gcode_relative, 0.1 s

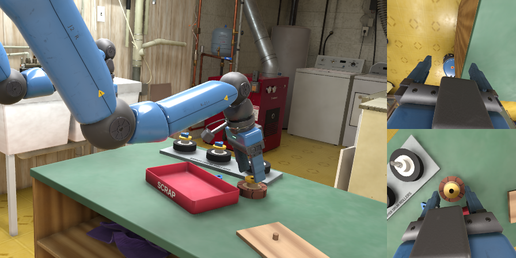R 635 -303 59, 31 -13 -94, -38 -93 0, 62. L 554 241 87, 0 0 -100, 0 -100 0, 94. Base. Camera -130 -800 385, 71 66 -25, 69 -72 8

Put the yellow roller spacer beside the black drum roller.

T1 G91 G1 X0.8 Y-0.5 Z-4.7
